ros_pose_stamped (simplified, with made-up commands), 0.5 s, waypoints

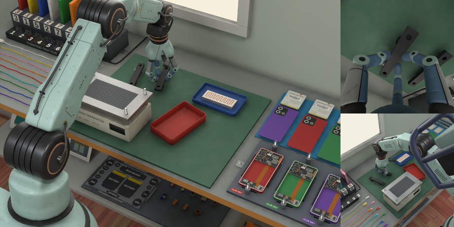R 599 56 38, 0 0 -100, -29 96 0, 25, tips 0 -24 146, 16 11 144, -15 11 145. Base. Camera -679 -787 1222, 63 40 -66, 52 -85 -2
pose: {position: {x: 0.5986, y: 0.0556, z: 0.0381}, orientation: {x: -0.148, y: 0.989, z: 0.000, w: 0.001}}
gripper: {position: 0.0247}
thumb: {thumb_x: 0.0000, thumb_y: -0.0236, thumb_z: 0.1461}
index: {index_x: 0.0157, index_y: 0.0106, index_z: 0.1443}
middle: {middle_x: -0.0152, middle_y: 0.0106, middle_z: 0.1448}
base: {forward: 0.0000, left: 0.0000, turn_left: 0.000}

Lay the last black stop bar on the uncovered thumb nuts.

pose: {position: {x: 0.5987, y: 0.0557, z: 0.0358}, orientation: {x: -0.148, y: 0.989, z: -0.001, w: 0.002}}
gripper: {position: 0.0097}
thumb: {thumb_x: 0.0000, thumb_y: -0.0177, thumb_z: 0.1441}
index: {index_x: 0.0134, index_y: 0.0073, index_z: 0.1426}
middle: {middle_x: -0.0142, middle_y: 0.0056, middle_z: 0.1428}
base: {forward: -0.0001, left: 0.0000, turn_left: 0.000}
